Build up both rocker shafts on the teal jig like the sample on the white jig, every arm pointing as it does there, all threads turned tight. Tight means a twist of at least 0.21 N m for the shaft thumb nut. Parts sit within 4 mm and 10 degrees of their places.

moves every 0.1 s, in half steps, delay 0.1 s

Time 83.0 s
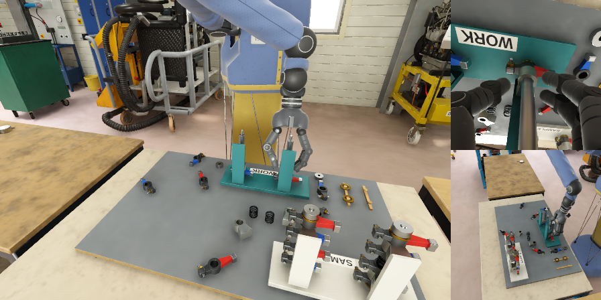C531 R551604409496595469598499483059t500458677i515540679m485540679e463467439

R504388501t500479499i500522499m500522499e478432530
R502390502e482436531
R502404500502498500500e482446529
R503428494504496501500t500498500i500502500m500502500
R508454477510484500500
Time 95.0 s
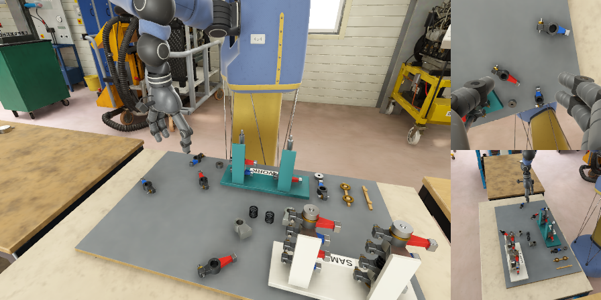C531 R460588410505599511426496568092t500442677i515556678m485557678e392470482

R413578496510524490500
R429582497508520491500
R460568498503512494500
R482550501500506498500
R498522502
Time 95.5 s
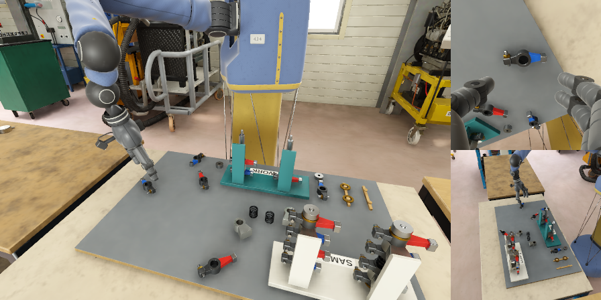C531 R438610408519596519442495581092t500442677i515557678m485557678e384485486

hold
R504496503500500502500
hold
R502500500
R502520498
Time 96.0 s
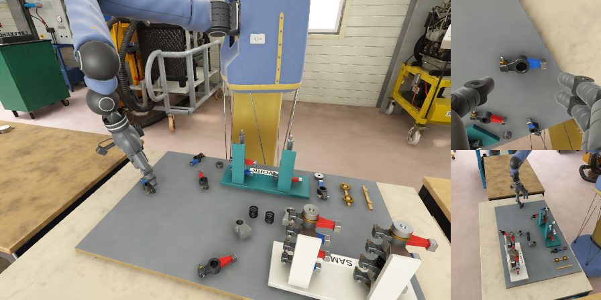C531 R438613408519596519442495582092t500442677i515557678m485557678e384486485

R505538495
R505542497500502502500e503542486
R502534498e500540492
R500518502
hold
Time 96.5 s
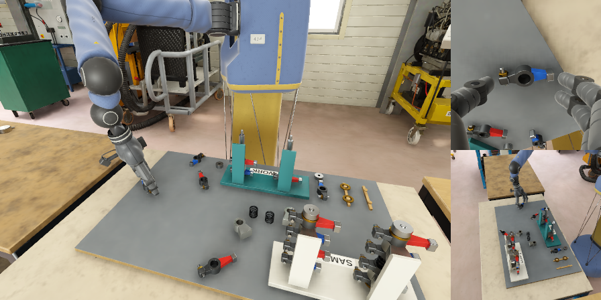C531 R438623406518597519443495582092t500442677i515557678m485557678e385493483

hold
hold
R502498502
Rt500509500i500492500m500491500
Rt500512500i500488500m500488500
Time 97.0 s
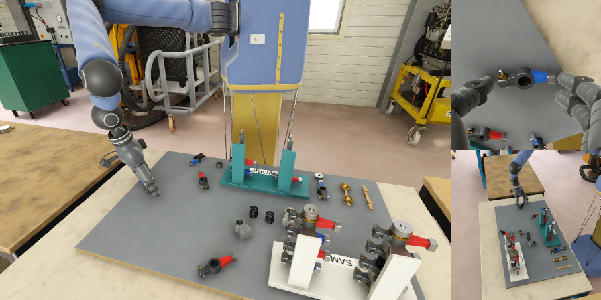C531 R438623406518597518443495582092t500442677i515557678m485557678e385493483

Rt500512500i500488500m500488500
Rt500501500i500499500m500500501
Rt500505500i500496500m500499500
Rt500511498i500491499m500496499
Rt500514498i500488499m500492499
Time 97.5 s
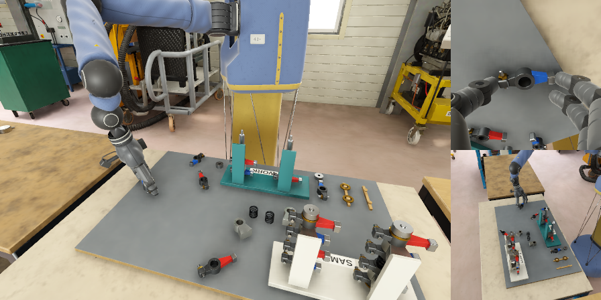C531 R438623406518597518443495582078t500449677i515551678m485547678e385493483

Rm500493499
Rt500516498i500482498m500492499
Ri500481498m500493499
hold
Ri500480498
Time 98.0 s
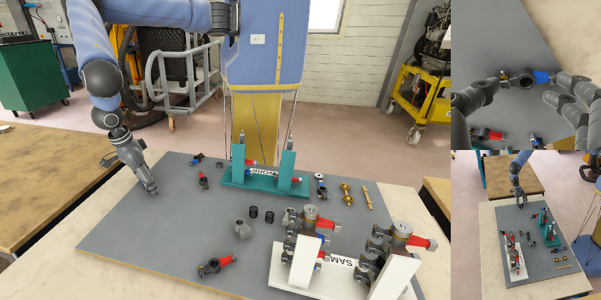C531 R438623406518597519443495582069t500453676i515552678m485536677e385493483

hold
R502484502
R504464503
R512438502500506500500
R526416501500516500500
R547404501500530500500
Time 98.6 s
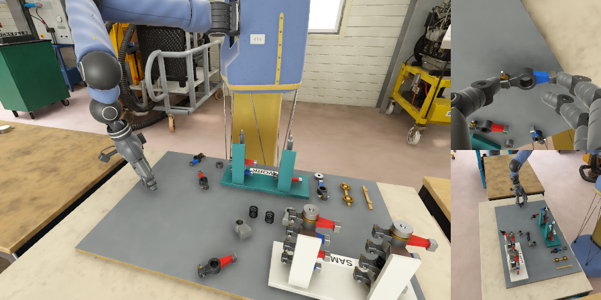C531 R439617407518597518445495583068t500453676i515552678m485535676e384491485

R565404500500544500500e493476517
R581410501500554500500
R594416499500562500500
R598426500500564498500
R597436502500564498500e502494498
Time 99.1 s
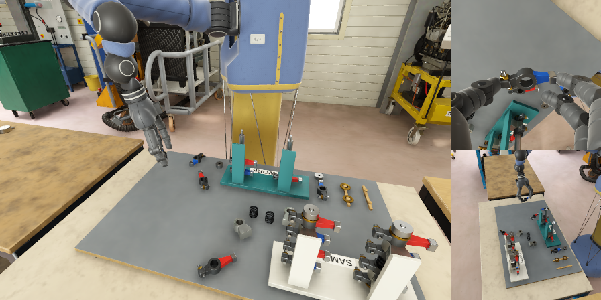C531 R458592406523597508486495599068t500453676i515552678m485535676e381485490

R599442502500566498500e508490491
R598448500500566498500e513488484
R598452500500566498500e521488473
R597456502500564498500e529488465
R599460502500564498500e539480456
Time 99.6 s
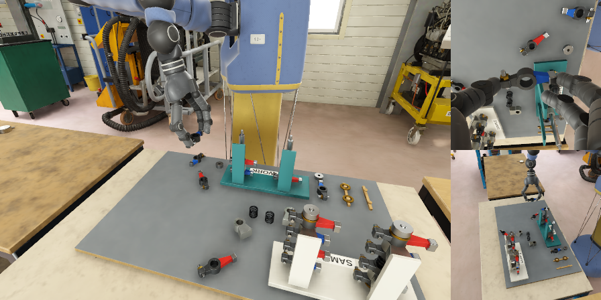C531 R484578406524597492547495588068t500453676i515552678m485535676e385481486

R601464503500566498500e550474448
R602466501498566500500e564472439
R602470501500566500500e578470431
R602474501500566498500e589468429
R601476503500566498500e599466429
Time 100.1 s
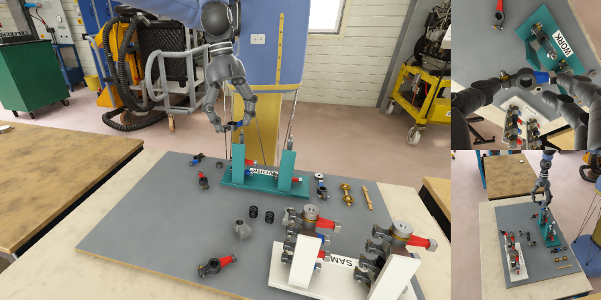C531 R511569406515597479590496544068t500453676i515552678m485535676e403473469

R599484502500564500500e611470427
R602490501500566500500e624474428
R600498501500564500500e626480434
R593510501498560500500e625492440
R583522503498554500500e619486453
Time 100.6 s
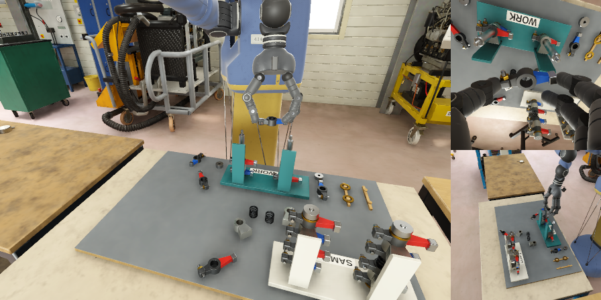C531 R538566406500597475598495482068t500453676i515552678m485535676e436463450

R557532503500536500500e588476476
R528532503500518500500e551478491
R509518504e519490497
hold
R502498502500500498500
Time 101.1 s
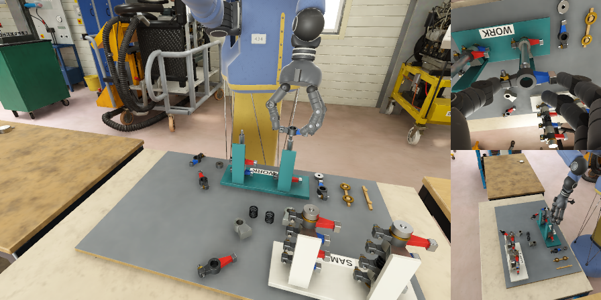C531 R551574406492597475589496454068t500453676i515553678m485535676e458458443

hold
R504500501
R504510503500502498500e504492503
R501520506e505480507
R501520506500500498500e507484505
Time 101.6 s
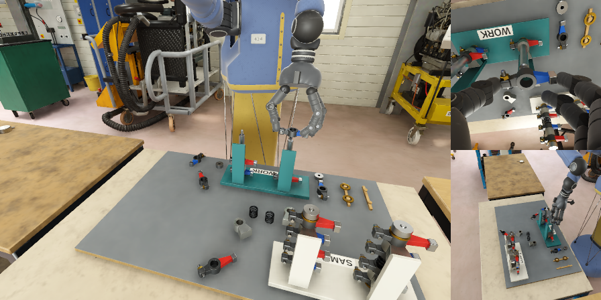C531 R551576406493597476588495453068t500453676i515553678m485535676e458457444

R502518502500500498500e506492503
R502518502e502504498
R502520502e501514494
R504532503
R504548503
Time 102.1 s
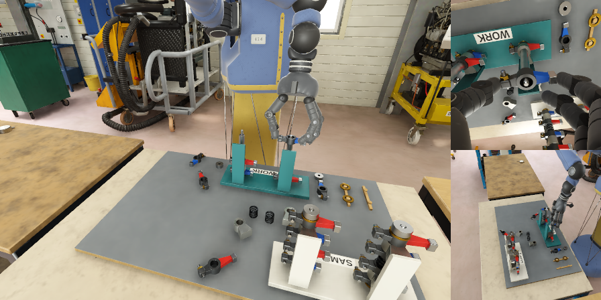C531 R551582407494597476588494453068t500453676i515552678m485535676e460455444

R502562502
R502570502e508548479
R504570503e510548479
R504562503498498500500e505546483
R504544503498496500500e500538488
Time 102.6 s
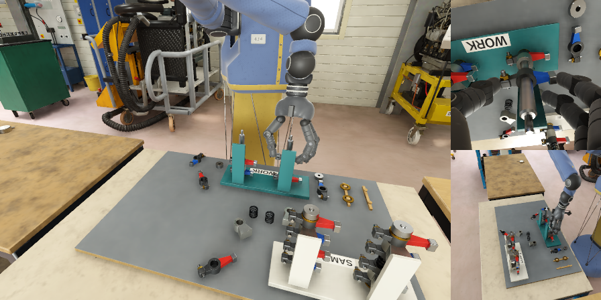C531 R551600407494597477588495453068t500453676i515552678m485535676e463466439

R504526503500496500500e497526493
R502510502e496514497
Re496506499
hold
R504498503
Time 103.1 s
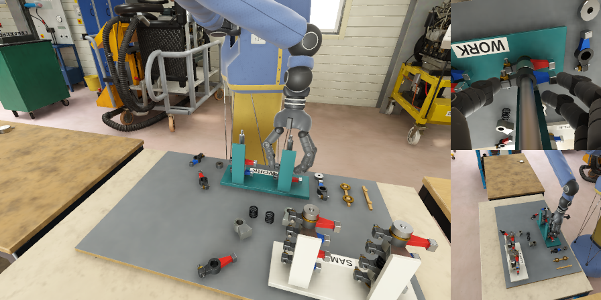C531 R551607407494597476589494455068t500453676i515552678m485535676e463471437

Rt500511499i500485499
Rt500504500i500495500
Rt500499500i500501500m500501500
Rt500498500i500502500m500502500
R502500502t500497500i500503500m500504500
Rt500496500i500504500m500505500
Rt500494500i500506500m500516501
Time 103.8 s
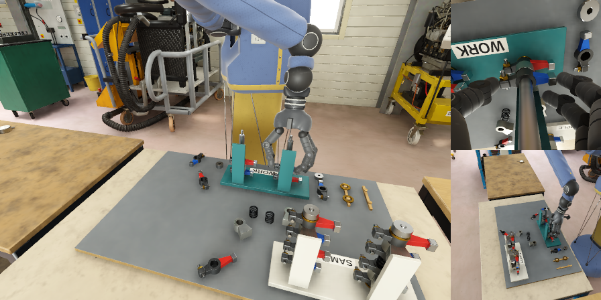C531 R551608407494597476589494455074t500449677i515555678m485537676e463471437

Rt500496500i500503500m500515501
Ri500499500m500513501
Ri500496500
R502494502i500495500
R502482502
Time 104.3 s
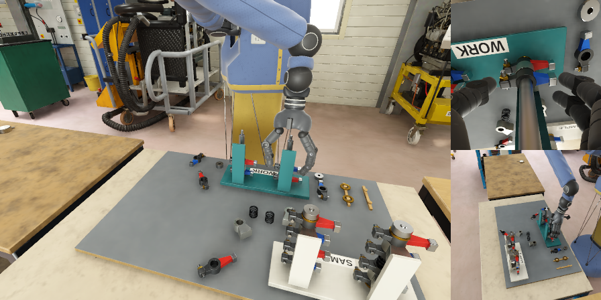C531 R551607407494597476589494455087t500445677i515556678m485553678e463472437

R502472502
R502468502
R504470501
R504482501
hold
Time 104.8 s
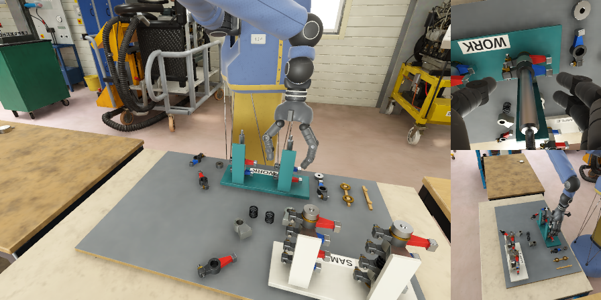C531 R551601407494597476589494455086t500445677i515554678m485553678e462468439

hold
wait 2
R502476502t500508500i500492500m500491500
R502450502t500512500i500488500m500488500e492470513
R502428502t500512500i500488500m500488500e490456519
R502410500500496500500t500512500i500488500m500488500e483448525
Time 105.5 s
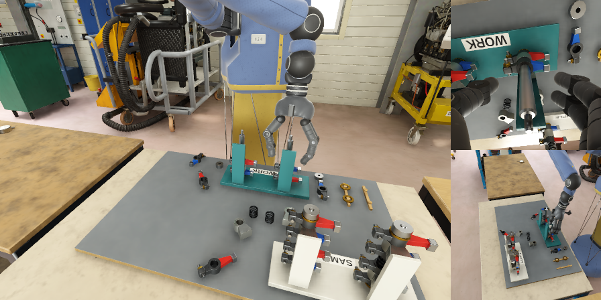C531 R551596407494597476589494455075t500451677i515548678m485547678e461464440

R496402491502484500500t500512500i500488500m500488500e470448531
R490410478504470501500t500512500i500488500m500488500e457458533
R482438464508454500500t500511500i500488500m500488500e452478528
R478466455510442500500t500504499i500497499m500498500e457490520
R476490447510432502500t500503500i500497500m500498500e471490515
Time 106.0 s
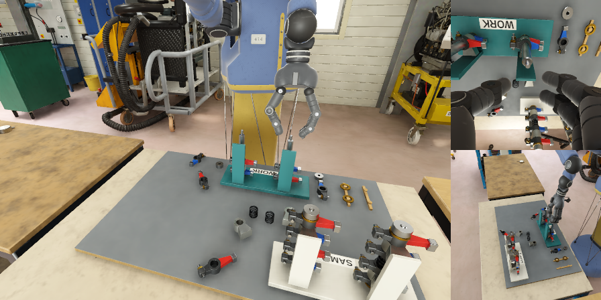C531 R549574402500598478597495476040t500468677i515531678m485530678e452451448

R476508445509428504500t500503499i500497499m500499500e485500505
R476524445507426503500t500501500i500499500m500499500e497514495
R476538445507426505500t500503500i500498500m500498500e508520487
R474550444507424507500t500500501i500500501m500500501e528522479
R476560445507422507500t500502500i500498500m500498500e544524472
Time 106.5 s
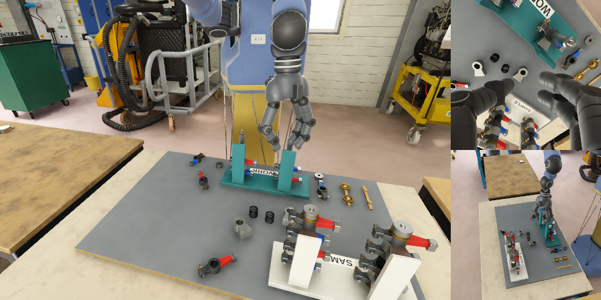C531 R542578386507599491591497542033t500472676i515528678m485528678e450452449

R476574443504422509500t500500501i500499500m500499500e557530466
R476586445502426511500t500501500m500498500e564540463
R480592455500436508500t500499500i500499500e546564462
R484592466499450508500e518596461
R489578482499470506500e498598469
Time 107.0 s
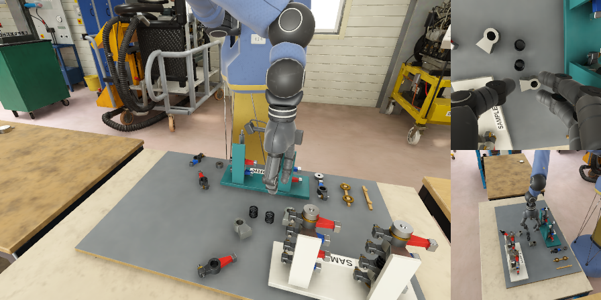C531 R535600371503600501542498591031t500473677i515526678m485526678e464461440

R495558495497486504500e490584478
R500528500498494502500e492550488
R502508502t500501500
hold
hold
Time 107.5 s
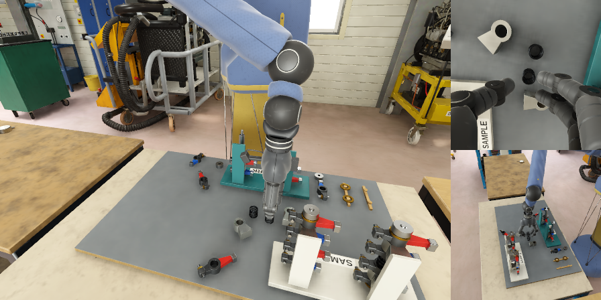C531 R533613368500600501527499596031t500472677i515526678m485526678e463477436

R501522504
R499544506498502500500
R499548504
R502534502
R503518505
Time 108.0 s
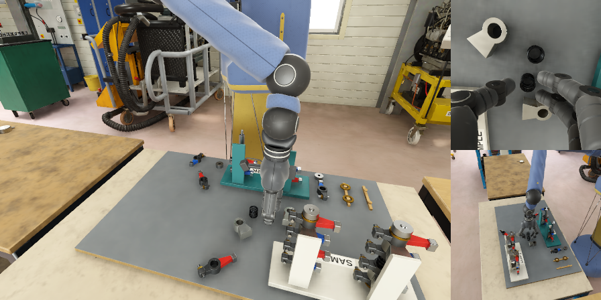C531 R533621368500600500528500596030t500473677i515526678m485526678e462482435

hold
hold
hold
Rt500504500i500496500m500495500
Rt500505500i500495500
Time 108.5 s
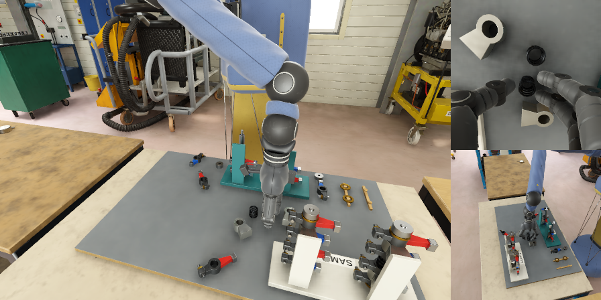C531 R533623368500600499528500596030t500473677i515526678m485526678e463484434

Rt500505500i500495500m500494500
Rt500505500i500495500m500494500
Rt500505500i500495500m500494500
Rt500505500i500495500m500494500
Rt500501500i500495500m500499500
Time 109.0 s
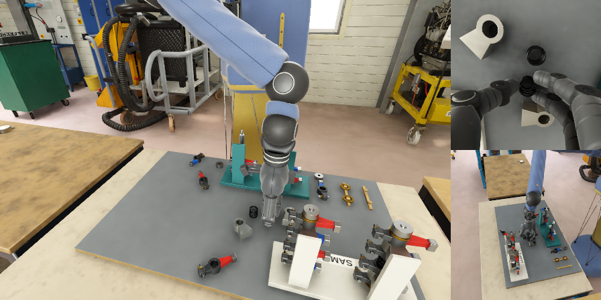C531 R533623368500600500528500596017t500480677i515519678m485519679e463484434

Rt500502499i500499499m500498499
Rt500506498i500497499m500495498
Rt500510496i500495498m500492497
Rt500508497i500495498m500493498
hold
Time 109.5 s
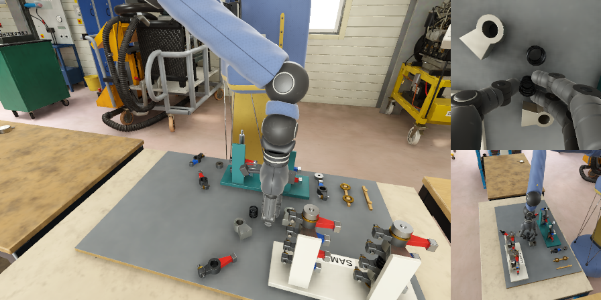C531 R533623368500600500528500596014t500481677i515517678m485517678e463484434

hold
R502476500
R502450502500502500500
R504422509500508500500e496460509
R509404518500518500500e495448513
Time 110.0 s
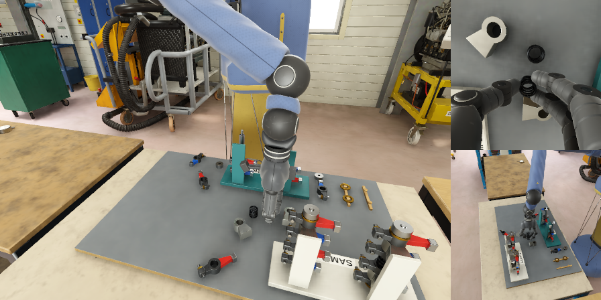C531 R533618368500600499529500596013t500482676i515517678m485517679e462481435

R517388530500532500500
R524388545502548500500t500508497i500494498m500492497
R528394558502564500500t500509497i500493498m500491497
R532404565502574500500t500510496e485468515
R536416570502580500500e487474514
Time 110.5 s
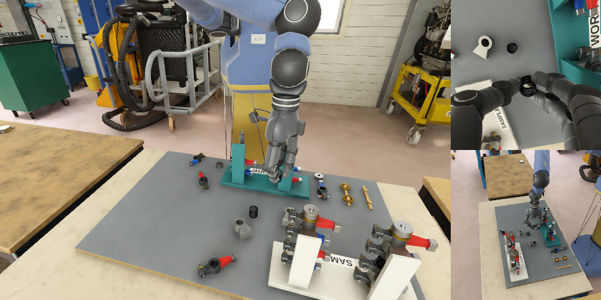C531 R538590378500600499562501579013t500482676i515517678m485517679e455467441

R536430570502580500500e492484509
R534448569504576501500e493494505
R536456570504578499500e493498503
R534470566502574498500e503482507
R533482563502570500500e518454514
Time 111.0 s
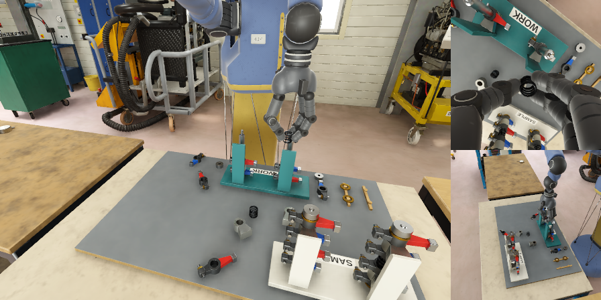C531 R546573397500600499599500516013t500482676i515517678m485517679e452461444

R525500550502554500500e521462510
R518516532502536500500e509496498
R509518516502518498500
R503508507500506498500
hold
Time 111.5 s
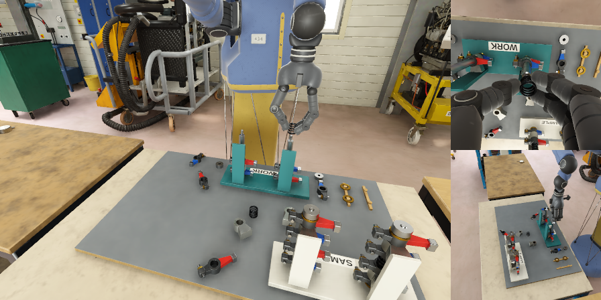C531 R551574408500600500596500472013t500482676i515517678m485517679e455455446

hold
hold
hold
R500510500504498501500
R500522500
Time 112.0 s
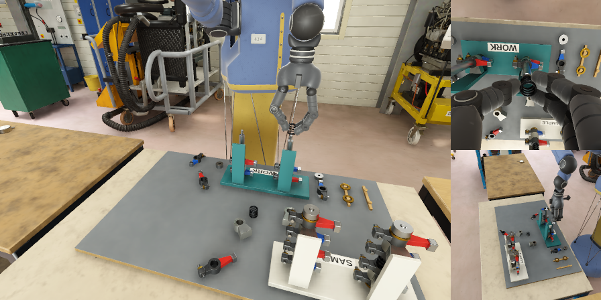C531 R551574408500600500596500471013t500482676i515517678m485517679e454455446

R500524500
R502520502
R501516504500500498500
R501516504
R502524502500500500500
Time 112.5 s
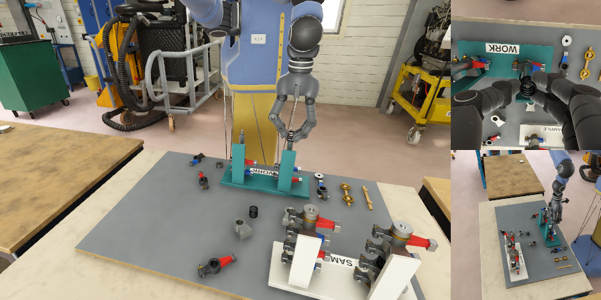C531 R551580408501600502596500472013t500482676i515517678m485517679e455459444

R502536502e508522489
R502552502e508530487
R502562502e505540485
R502562502
R502554502
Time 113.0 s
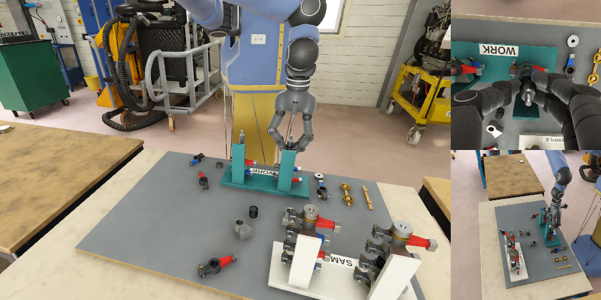C531 R551593408501600502596500472013t500482676i515517678m485517679e456466441

R501540504
R502524502
hold
R501500504
hold
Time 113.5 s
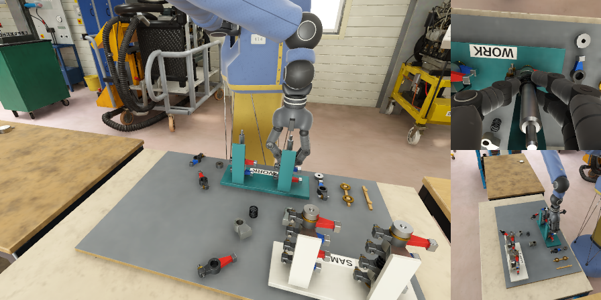C531 R551603408501600502596500472013t500482676i515517678m485517678e456473439

R502498502
Rt500507498i500494498m500493498
Rt500502499i500498499m500498499
Rt500499500i500501500m500501500
Rt500498500i500502500m500502500
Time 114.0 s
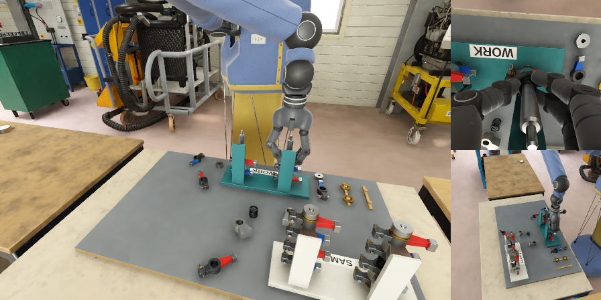C531 R551603408501600502596500472014t500481677i515517678m485518679e456473439

Rt500497500i500504500m500503500
Rt500497500m500503500
hold
Rt500499500
Rm500501500
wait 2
R502474502t500495500i500504500m500504499
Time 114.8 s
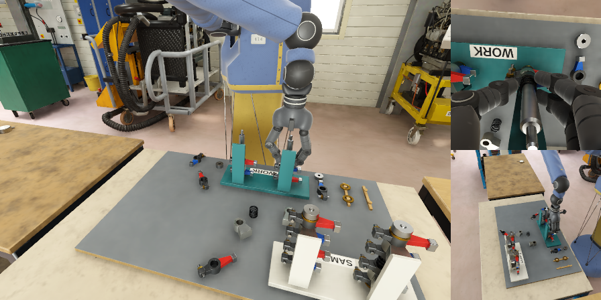C531 R551603408501600502596500472022t500477677i515521678m485522679e456473439

R502448500e498468510
R504420503t500496500i500504500e497452516
R504400503e494446521
R498398500e494446523
R493406493e494450523
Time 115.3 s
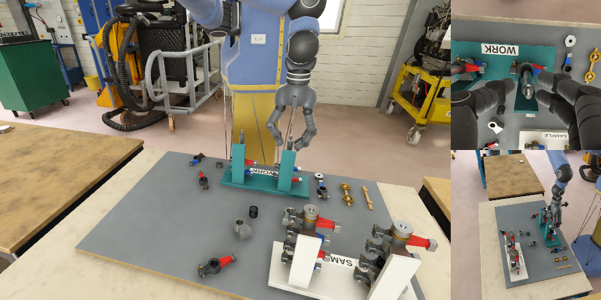C531 R551584408501600502596500472030t500473677i515526678m485526678e455463442

R480434476
R465466459
R450506440500500502500
R436536427
R435558425498500502500e484540489
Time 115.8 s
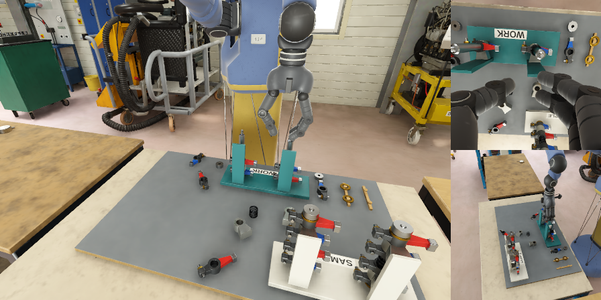C531 R542575397501600502596500472030t500473677i515526678m485526678e451456447

R438574429e488546486
R446584439e493554482
R451592446e495560481
R461596456496500501500
R471596468
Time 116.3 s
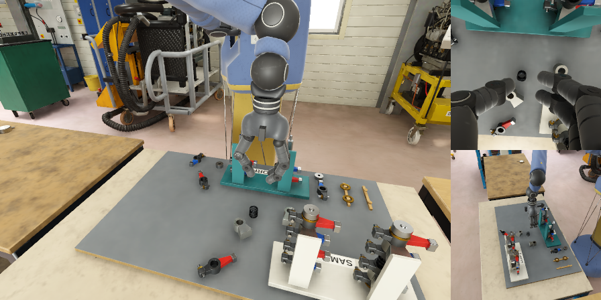C531 R526597378500600502596500472030t500473677i515526678m485526678e448469443

R485578483
R495554495
R502526502
hold
hold
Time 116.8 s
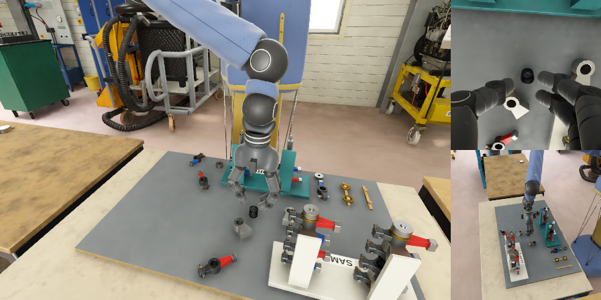C531 R522613374500600500596500472031t500473677i515526678m485526678e448481439

R503520505e507510495
R503542507e508526491
R503544505e506534491
R502536502
R502518502
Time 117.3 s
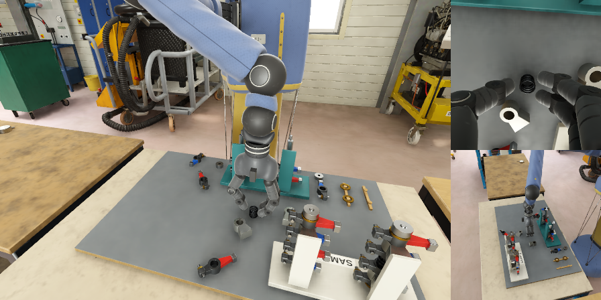C531 R522622375500600500596500472031t500473677i515526678m485526678e449484438

hold
hold
hold
Rt500504500i500495500m500496500
Rt500505500
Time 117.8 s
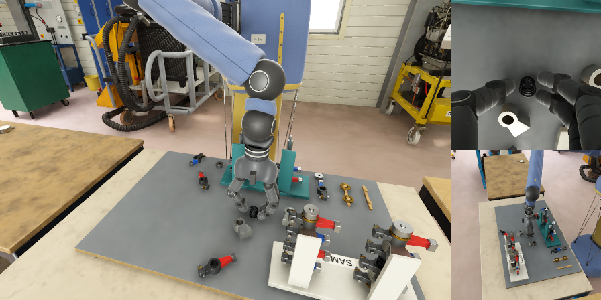C531 R522623375500600500596500472030t500473677i515526678m485526678e449486438

Rt500505500i500495500m500496500
Rt500505500i500494500m500496500
Rt500505500i500495500m500496500
Rt500505500i500495500m500496500
Rt500502500i500494500m500496500
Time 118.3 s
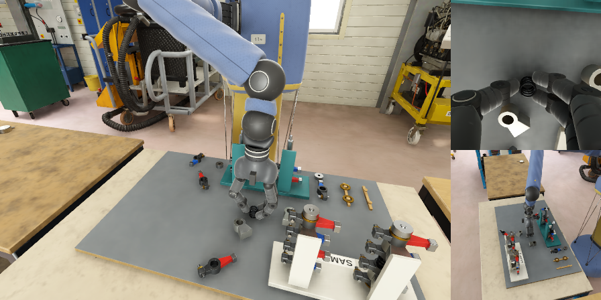C531 R522623375500600500596500472016t500480677i515518678m485520678e449486438

Rt500502499i500498499m500499500
Rt500505498i500496498m500497499
Rt500510496i500495497m500494498
Rt500511496i500494497m500493497
Ri500494498m500492497
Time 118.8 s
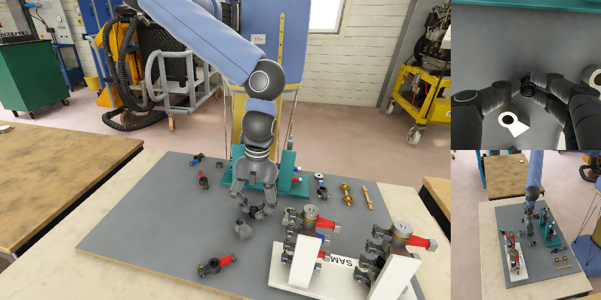C531 R522623375500600500596500472013t500482676i515515678m485519678e449486438

hold
hold
R502476502
R501450504
R500422510e490460512
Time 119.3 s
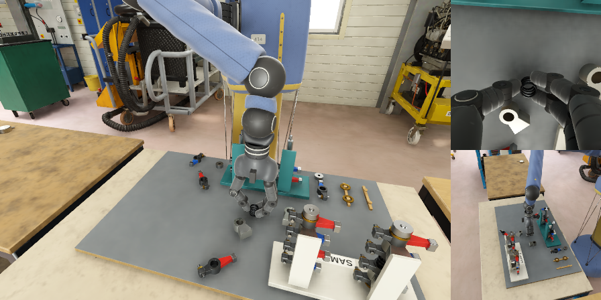C531 R522620375500600500596500472012t500483676i515515678m485519678e449485438

R498402520e486440520
R497392536
R494390552
R491396568e458442539
R489408581e456448540
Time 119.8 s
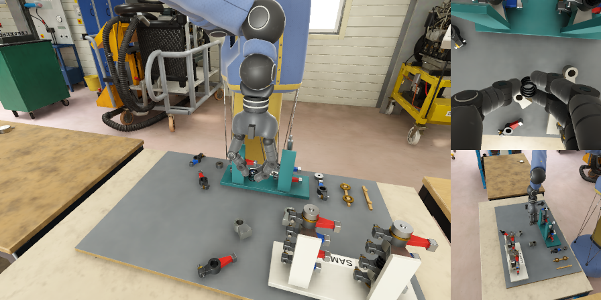C531 R521593384500600499596500472012t500483676i515515678m485519678e441469445

R488418595e449452545
R487428603e446460547
R487444603e451472544
R488460597e456480539
R493482572
